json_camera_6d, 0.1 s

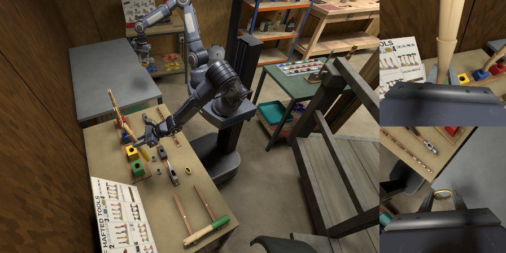R -324 -456 1304, -5 78 63, -95 -23 22, 46. L -267 80 908, -87 41 27, -12 -71 69, 24. Base. Camera 1746, -1 -67 -74
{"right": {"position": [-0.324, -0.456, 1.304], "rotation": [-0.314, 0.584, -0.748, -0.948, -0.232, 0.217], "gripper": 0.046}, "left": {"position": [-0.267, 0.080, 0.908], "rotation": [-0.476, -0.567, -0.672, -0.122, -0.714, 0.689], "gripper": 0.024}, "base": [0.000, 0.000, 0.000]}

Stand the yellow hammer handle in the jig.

{"right": {"position": [-0.324, -0.457, 1.304], "rotation": [-0.314, 0.584, -0.749, -0.948, -0.232, 0.217], "gripper": 0.036}, "left": {"position": [-0.304, 0.055, 0.937], "rotation": [-0.378, -0.587, -0.715, -0.204, -0.701, 0.683], "gripper": 0.000}, "base": [0.000, 0.000, 0.000]}
